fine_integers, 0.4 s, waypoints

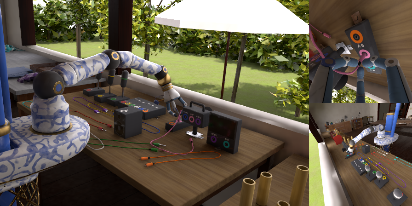R 731 -84 827, 13 -50 -86, 81 55 -21, 12, tips 0 -15 132, 12 7 132, -12 7 132. Base. Camera -429 -1058 1376, 67 68 -31, 72 -69 5
73057,-8350,82687,12057,24508,-5824,1209,0,-1486,13244,1172,669,13191,-1193,689,13236,0,0,0

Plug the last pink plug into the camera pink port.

73057,-8284,83230,12061,24516,-5823,2090,0,-1967,13269,1681,1006,13317,-1714,967,13285,7,2,2
